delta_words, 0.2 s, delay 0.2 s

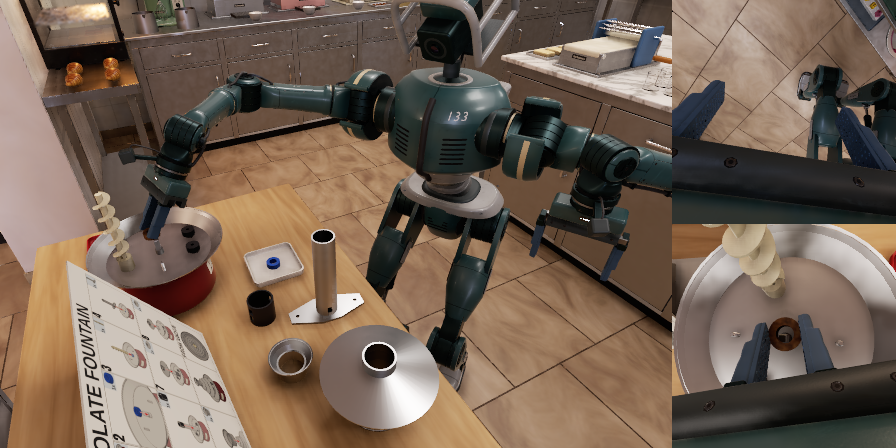R -394 501 697, -42 82 -38, -67 0 74, 29. L 416 517 592, 0 100 0, -83 0 56, 110. Base. Camera 668, -1 58 81, 100 2 0

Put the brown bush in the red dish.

R left 66 up 24 away 43 ccw 1 close 3 L right 0 B500500500
